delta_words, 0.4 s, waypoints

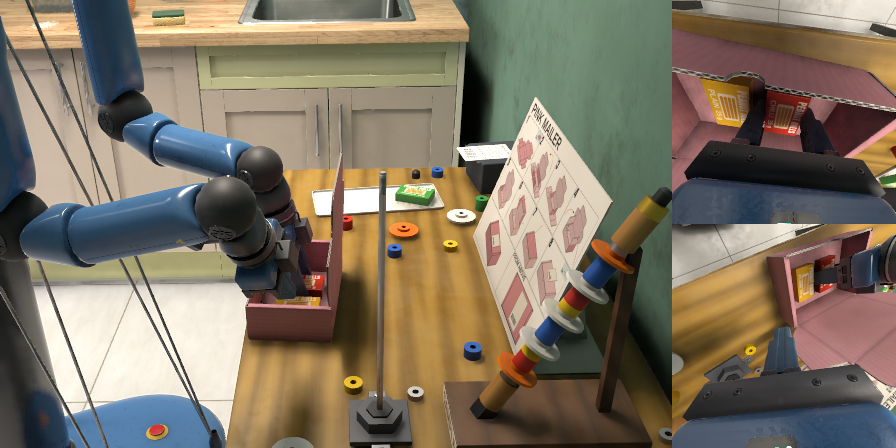R -85 612 935, 25 85 47, 8 -50 86, 0. L -74 730 1140, 26 96 -2, 8 0 100, 48. Base. Camera 753, -1 48 88, 100 2 0

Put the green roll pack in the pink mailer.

R right 0 tipaway 0 L left 1 up 3 near 1 tipaway 0 open 12 B500500500
